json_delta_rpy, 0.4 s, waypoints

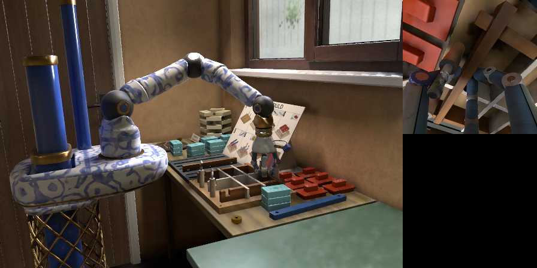R 542 -168 43, 5 5 -100, -100 2 -5, 16, tips 0 -24 147, 12 8 144, -6 9 145. Base. Camera -78 -1224 468, 33 92 -21, 94 -35 -4

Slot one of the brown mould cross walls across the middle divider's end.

{"arm": {"position": {"x": -0.2, "y": 0.7, "z": 9.5}, "rotation": {"roll": -0.1, "pitch": 0.0, "yaw": 0.0}, "grip": 0.25, "thumb": {"thumb_x": 0.0, "thumb_y": 0.1, "thumb_z": -0.5}, "index": {"index_x": 7.0, "index_y": 3.0, "index_z": 2.0}, "middle": {"middle_x": -22.8, "middle_y": 6.3, "middle_z": 1.1}}, "base": {"forward": -0.1, "left": 0.2, "turn_left": 0.0}}
